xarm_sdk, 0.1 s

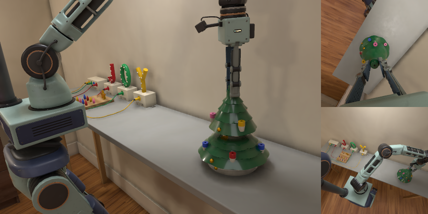R 387 -462 236, 0 -1 -100, 63 77 -1, 30. Base. Camera -198 -901 438, 57 76 -32, 78 -62 -8
arm.set_servo_cartesian([387.3, -461.9, 236.2, -179.6, 0.2, 140.6])
arm.set_gripper_position(185)
base.move(0.0, 0.0, 0.0)

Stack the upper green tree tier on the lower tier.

arm.set_servo_cartesian([387.3, -462.9, 234.2, -179.6, 0.2, 140.1])
arm.set_gripper_position(132)
base.move(-0.1, 0.0, 0.0)
